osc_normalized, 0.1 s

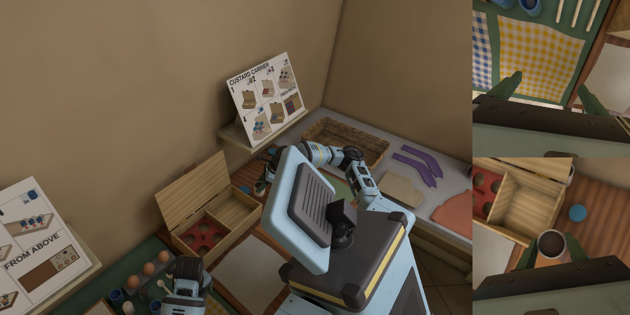R 572 -205 156, 38 26 -89, 57 -82 0, 52. L 401 342 149, 0 0 -100, 0 -100 0, 110. Base. Camera 15 581 1141, 51 -57 -65, -75 -67 0

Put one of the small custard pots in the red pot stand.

[0.023, 0.093, 0.014, -0.002, 0.002, 0.021, 0.15, 0.000, 0.000, 0.000, 0.000, 0.000, 0.000, -1.00, 0.000, 0.000, 0.000]
